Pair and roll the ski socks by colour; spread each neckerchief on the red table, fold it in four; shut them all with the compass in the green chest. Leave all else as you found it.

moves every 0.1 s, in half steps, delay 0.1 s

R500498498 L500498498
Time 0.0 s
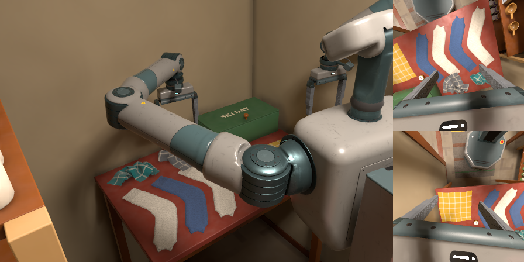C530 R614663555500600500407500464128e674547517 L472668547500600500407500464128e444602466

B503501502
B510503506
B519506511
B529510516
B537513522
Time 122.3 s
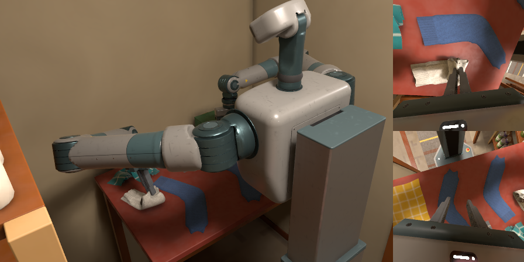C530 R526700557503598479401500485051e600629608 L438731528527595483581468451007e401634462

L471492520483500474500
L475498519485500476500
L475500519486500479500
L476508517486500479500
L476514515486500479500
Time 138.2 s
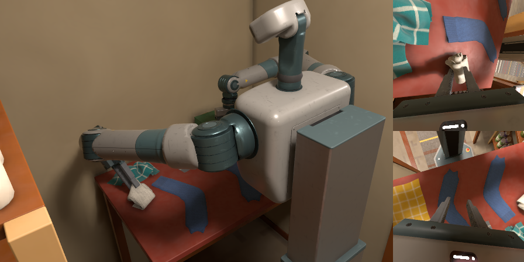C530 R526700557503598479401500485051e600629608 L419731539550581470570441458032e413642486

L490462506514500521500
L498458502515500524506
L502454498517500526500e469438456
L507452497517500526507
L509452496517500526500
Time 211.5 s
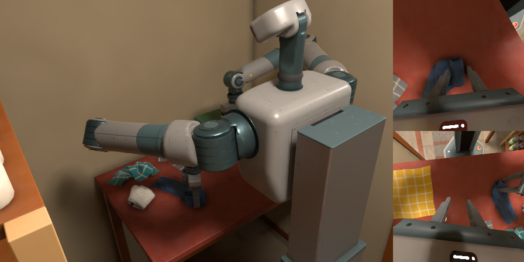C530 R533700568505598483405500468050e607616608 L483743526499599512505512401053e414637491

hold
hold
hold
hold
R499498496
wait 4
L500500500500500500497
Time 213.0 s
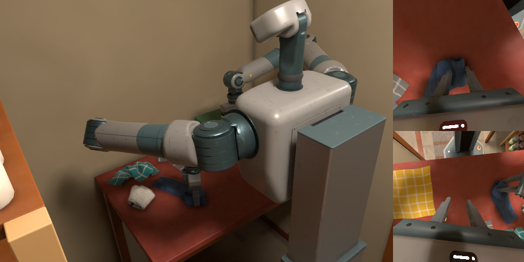C530 R533700568505598483405500468050e607616608 L483743528499599512505512401041e414637491

L500500508
L501500506498500500494
L500500508498500500500
L501500506498500500495
L500500508498500500500
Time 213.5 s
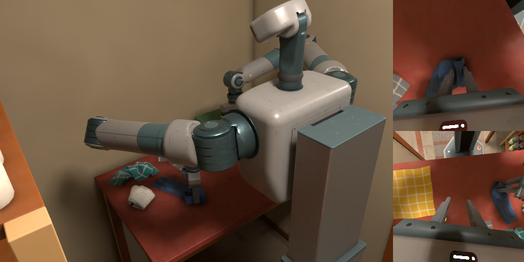C530 R533700568505598483405500468050e607616608 L483743529499599511505511401029e415636492

L499500506496500499494
L498500508
L499502506496500499491
L501502504
L502502502498500502495
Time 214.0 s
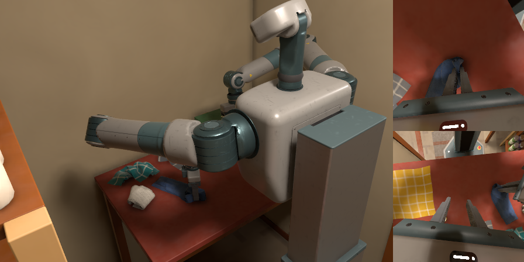C530 R533700568505598483405500468050e607616608 L482743531500600509505509401010e416635493

L500500502498500502495
hold
L500502500498500500500
hold
hold
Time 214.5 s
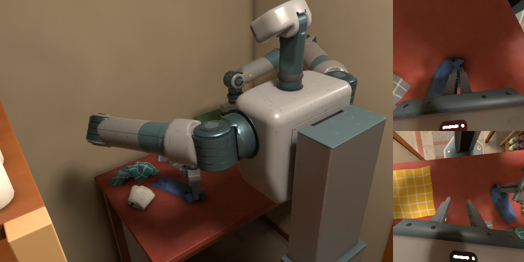C530 R533700568505598483405500468050e607616608 L482743532499600508505508400008e416635494

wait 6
L500496500496498501500
L499490504490496500500
L501482506486492499500
L500478508484490499500e511472523
L502474509482488498500
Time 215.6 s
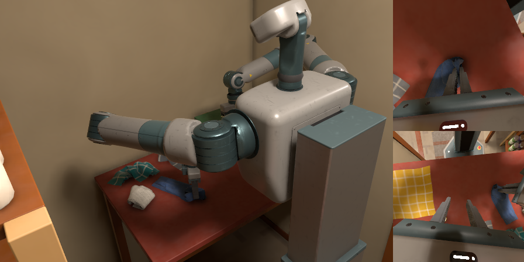C530 R533700568505598483405500468050e607616608 L482742532499600504507504400008e417633496

L500472508480488498500
L500472508478486497500
L500472508478486495500
L498474510478484495500
R500500498 L496478509478482495500
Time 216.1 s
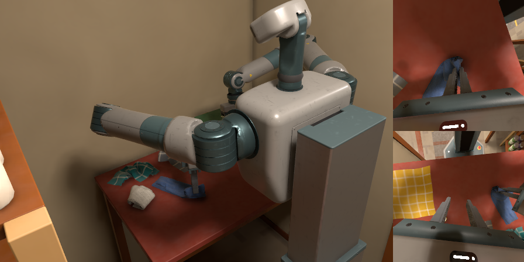C530 R533700568505598483405500468050e607616608 L482736534501599489517489402008e420628501

L494482511478480495500
L492484510478478495500
L489486512477474493500
L489488514477472493500
L486488517477468491500
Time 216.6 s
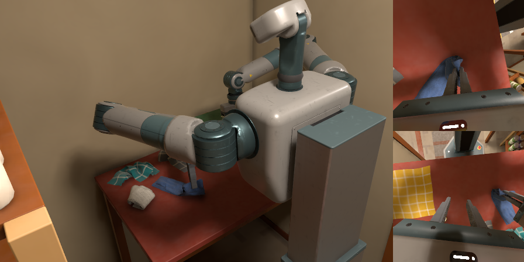C530 R533700568505598483405500468050e607616608 L481733537507597476528475407008e421628502

L484490519477466491500
L481490520478464489500
L482492519478464487500
L482494519480466488500
L484494517481468486500
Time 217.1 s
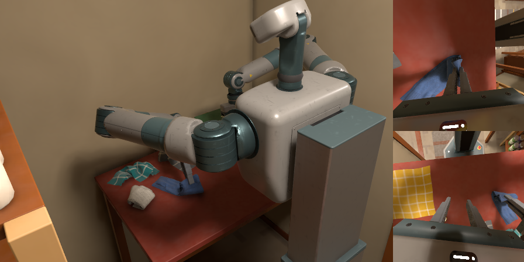C530 R533700568505598483405500468050e607616608 L478731541522590463547456423008e422632502

L483498515481470486500
L483502515481470484500
L481506514481472482500
L479510514482472480500
L479512512482472480500
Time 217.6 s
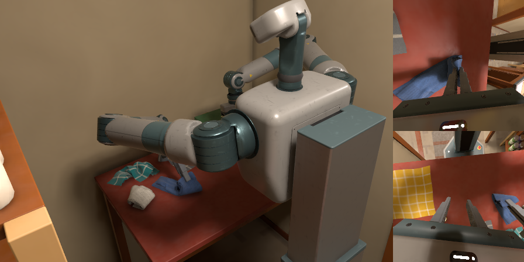C530 R533700568505598483405500468050e607616608 L474731545541581458556441442008e422639501

L477514511482474480500
L479514510484476480500
L482514508486478481500
R500498498 L484512507487480483500
L487510503491484486500
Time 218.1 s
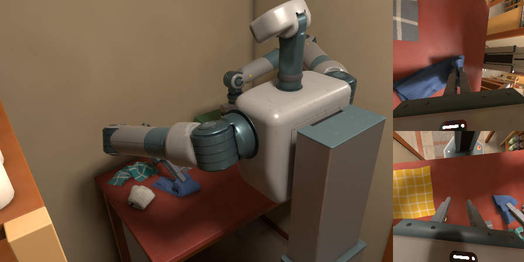C530 R533700568505598483405500468050e607616608 L470734548558569457556428459008e425649500

L491506502494490490500
hold
hold
hold
hold
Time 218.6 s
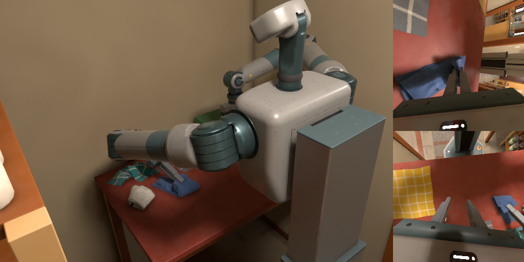C530 R533700568505598483405500468050e607616608 L468735549567562459553421468008e427653501

hold
hold
L498498498
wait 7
L501498496500500500507
hold
L500498498500500500497
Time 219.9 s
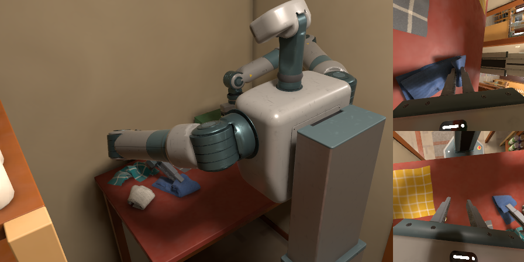C530 R533700568505598483405500468050e607616608 L467736549567562459553421468015e427653501

hold
L500498498
hold
L501498496500500500513
hold
L498498498
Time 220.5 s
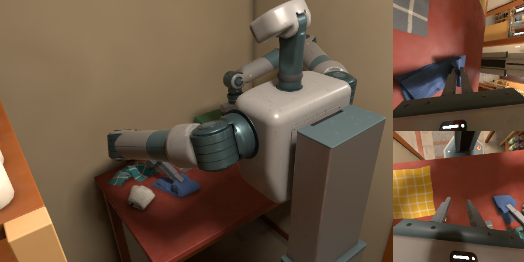C530 R533700568505598483405500468050e607616608 L467736549567562459553421468024e427653501

hold
L496496499
L491494502501500504500
L482492506503500507503
L473488511506500511500
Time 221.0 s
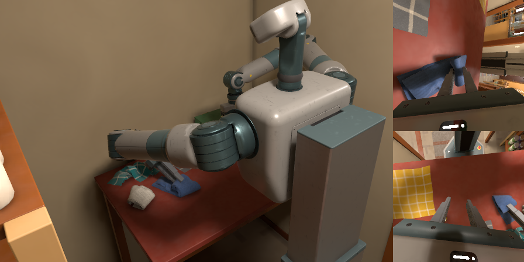C530 R533700568505598483405500468050e607616608 L466735549567562459553421468026e427653501

L468484514509500514500
L471480512511500517500
L477476509512500519507e475452491
L487468503514500521500
L496460501517500526508
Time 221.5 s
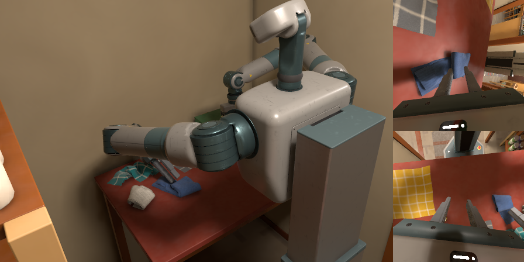C530 R533700568505598483405500468050e607616608 L461733552561569462559428464036e424647500

L501450496520500531500
L505448495523500536507
L506452493523500536500
L510464492523500538504
L517478489523500538500
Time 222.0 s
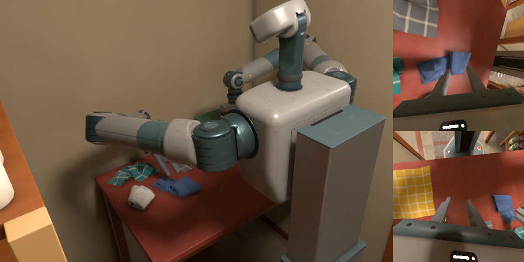C530 R533700568505598483405500468050e607616608 L460724552542587474574450455051e415630493

L528490484525500538504
L540496476525500538500e504436509
L550498470525500538503e514436519
L555498465525500536500
L555500465523500534500
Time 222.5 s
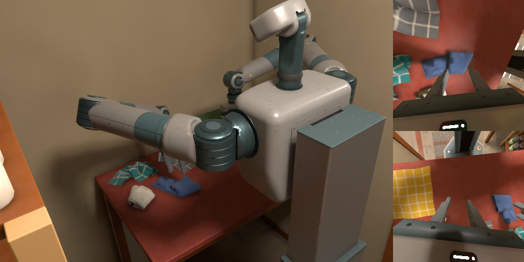C530 R533700568506598483405500468050e607615608 L465722549519597488583477450062e414615493

L550498470520500529500
L540498476515500524500
hold
L510498492503500507503
hold
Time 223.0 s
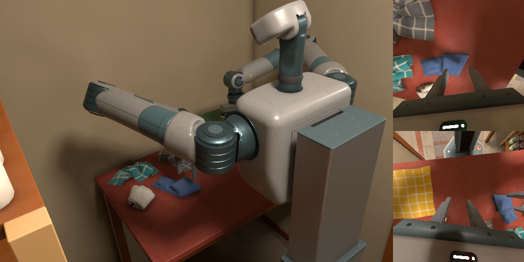C530 R533700568505598483405500468050e607616608 L475722543496600503585505448062e419609500

hold
hold
hold
L502514498502500502500
L504528499503500505500
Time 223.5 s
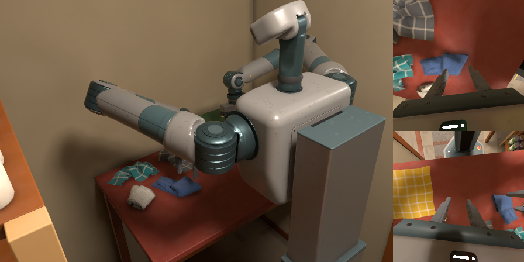C530 R533700568505598483405500468050e607616608 L475722543495600503585506448065e420609500

L506544499505500507500
L506550501505500507500
L506552501505500507500
L504552501505500507500
L502546500
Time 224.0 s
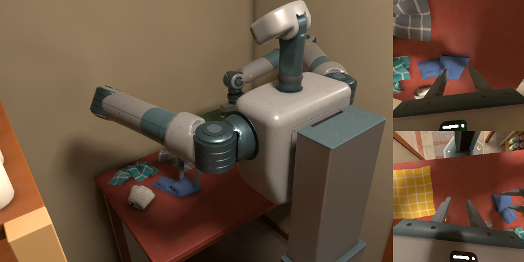C530 R533700568505598483405500468050e607616608 L476731544491599505585511448065e422615504

L502542498
L500538498e499552496
L500536498e492556488
L498532498e492546488
L498526498
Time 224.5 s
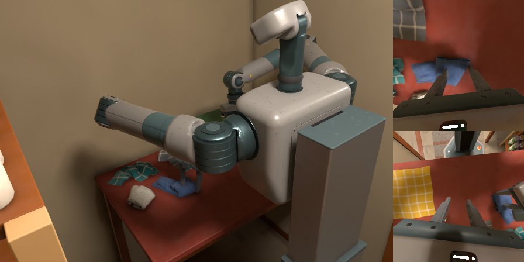C530 R533700568505598483405500468050e607616608 L477739544489599506585513448065e423625505

hold
hold
L500502498
hold
hold
L496500501500500500497
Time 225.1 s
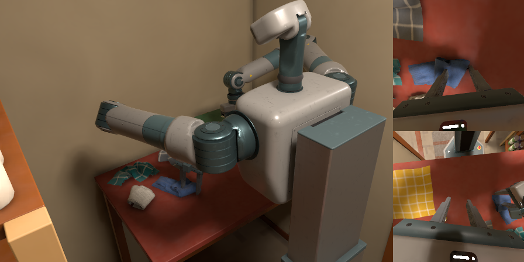C530 R533700568505598483405500468050e607616608 L477742544489599507585513448065e423628504

L493500503500500500490
L491500504
L489500504500500498495
L489500506
L489500504500500498494
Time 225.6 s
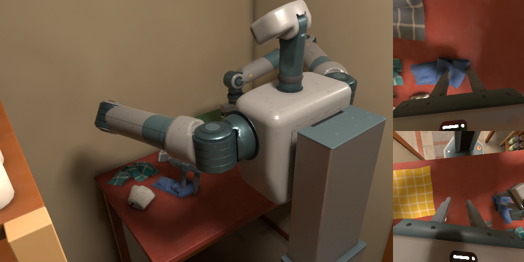C530 R533700568505598483405500468050e607616608 L475742545489599507585513448050e423628504

L491500504
L493500503498500500494
L493500503
L493500503498500498494
L491500502
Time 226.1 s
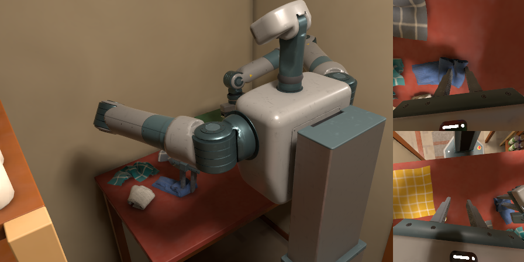C530 R533700568505598483405500468050e607616608 L474742546489599506585512448038e422628503

L491502502500498498493
L491502502
L491502502498500498493
L491502502
L491502502498500498490
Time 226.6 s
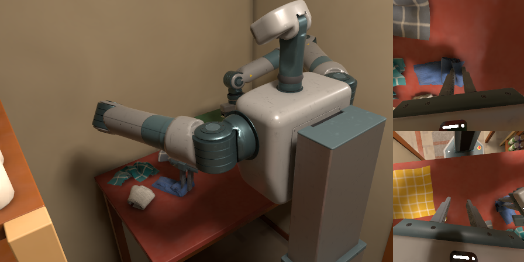C530 R533700568505598483405500468050e607616608 L472742547490599506585511449021e421627502

hold
L496502501500500498493
L496502499498500498493
L496502499498500498494
L498502500498500498494
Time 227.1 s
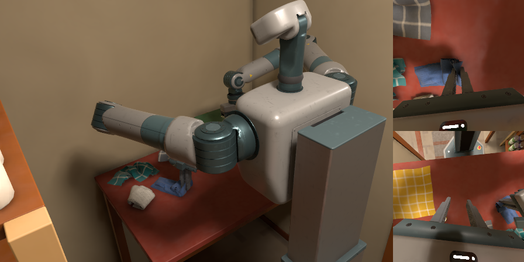C530 R533700568505598483405500468050e607616608 L471742547492600505585510448013e420627502

L498502500500500500494
L498502500500500500500
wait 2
L496496499497500495500
L494488501494500490500
L491480504491500484500
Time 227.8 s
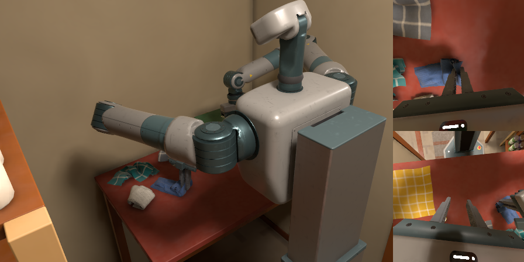C530 R533700568505598483405500468050e607616608 L471742547493600504585509448012e420627501

L489474504488500479500
L489470504487500477500
L489468504485500476500
L489470506485500476500
L486472507485500474500
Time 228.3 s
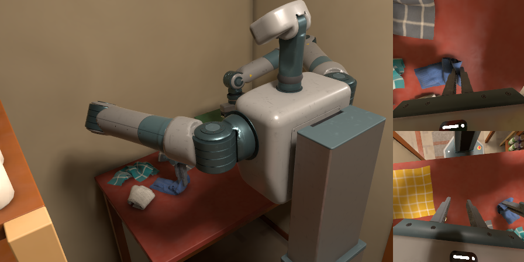C530 R533700568505598483405500468050e607616608 L469737548506600496585493448012e417625497

L484476509484500472500
L479480512482500470500
L475482513482500470500
L472484516481500467500
L472486516480498469500
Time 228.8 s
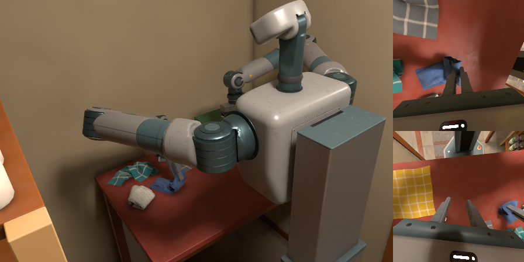C530 R533700568505598483405500468050e607616608 L465733551525595484582470450011e415629494

L472490516482498470500
L474496515484500472500
L474502515486500472500
L474506515485500474500
L475512513485500476500
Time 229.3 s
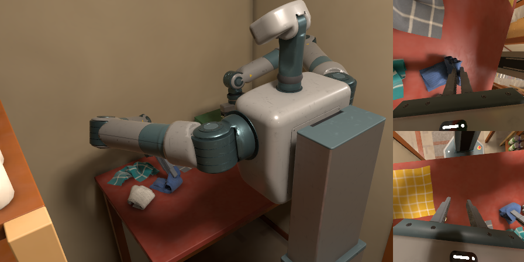C530 R533700568505598483405500468050e607616608 L459731555545585473573447456011e418638496

L477512513486500479500
L477514511486500479500
L479514510489500483500
L484510507491500486500
hold
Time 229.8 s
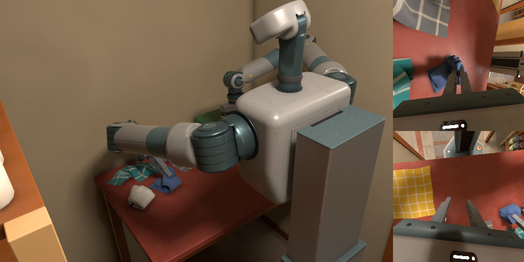C530 R533700568505598483405500468050e607616608 L454734558558574465563433462011e429649505

L498502498
hold
hold
hold
hold
hold
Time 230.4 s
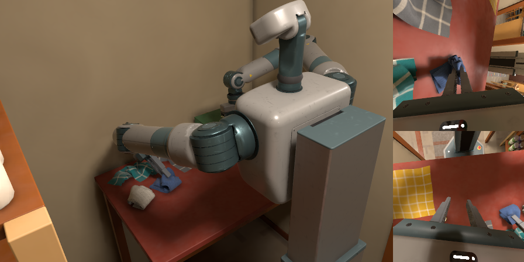C530 R533700568505598483405500468050e607616608 L452735559561570463560429464011e434652508

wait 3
L498500498
L494502501
L491502502502500502500
L491502502502500502510
L494500499503500505504
L497498497503500505513
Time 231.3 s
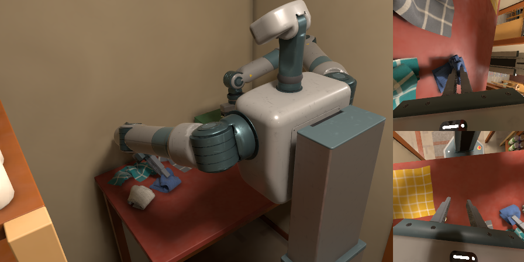C530 R533700568505598483405500468050e607616608 L451736559561571463561429464017e435653510

L499496496503500505500
L498492498503500505515
L494490499505500507500
L489486502508500512500
L479480504509500514500
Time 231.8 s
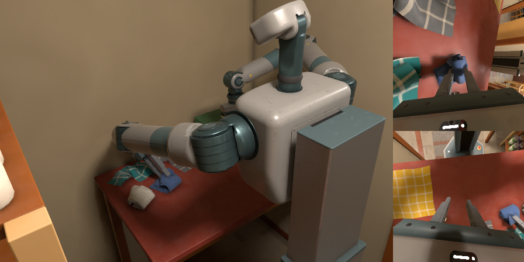C530 R533700568505598483405500468050e607616608 L450735560558573465563432463032e433650508

L472474506513500517500
L472470506514500519500
L479466504514500521506
L487464501515500524500e459438473
L497460497515500526505e461428471
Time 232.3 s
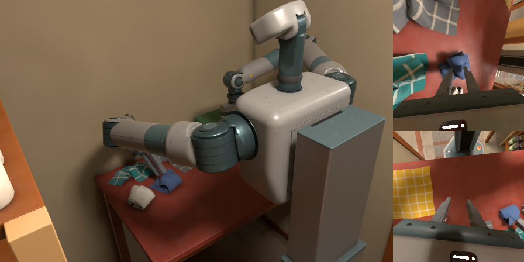C530 R533700568505598483405500468050e607616608 L445731561548583471571444457038e424641502

L503454495517500526500e462424469
L508450493516500528507e468426470
L510448492517500526500
L511450494517500526509
L514454501517504526500
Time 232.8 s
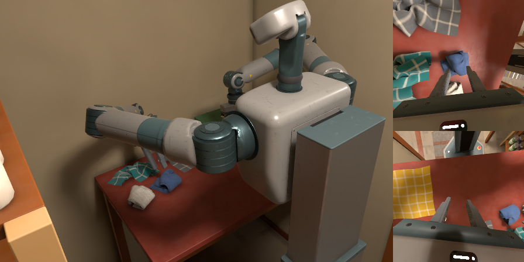C530 R533700568505598483405500468050e607616608 L445722561531593481580464452050e416626495

L523456509517508524512
L533458517517516524500
L544460524516522522512
L551462529516528522500
L554466532514530519507
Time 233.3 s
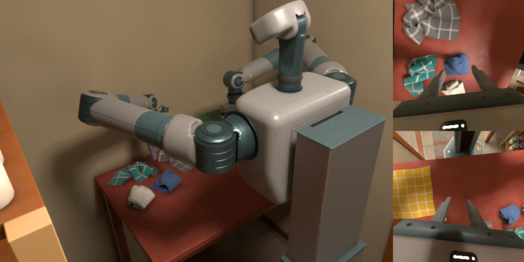C530 R533700568506598483405500468050e607616608 L450713563512599491581485443083e415613495

L551470529515528517500
L542474523512522513500
L528484514509514508500
hold
hold
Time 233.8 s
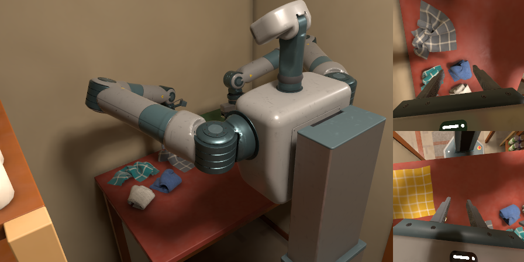C530 R533700568505598483405500468050e607616608 L459708569500600499570500429090e421607501

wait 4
L498498498
hold
hold
L499510485502496500496e498498498
L498522473503490503489e493504492
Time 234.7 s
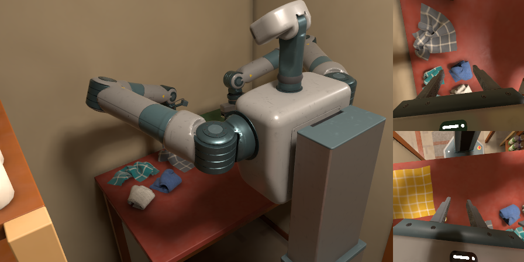C530 R533700568505598483405500468050e607616608 L460708570499600500569500428090e421606501

L494536460505484505500e487508485
L495542450505480505494e483516482
L493548445505476505500e483518482
L494550443505476505495
L493552447505478505500
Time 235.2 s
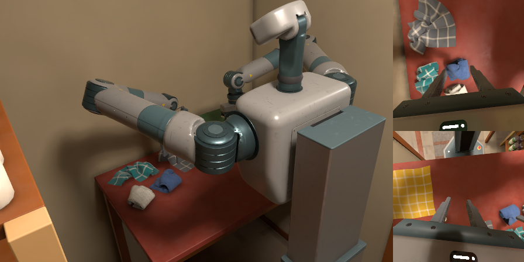C530 R533700568505598483405500468050e607616608 L459714563497600502576504435073e418607498

L494552452505480507500
L496552462505484507500
L498552471503488505500
L499550484503492505500
L500548490501496504497
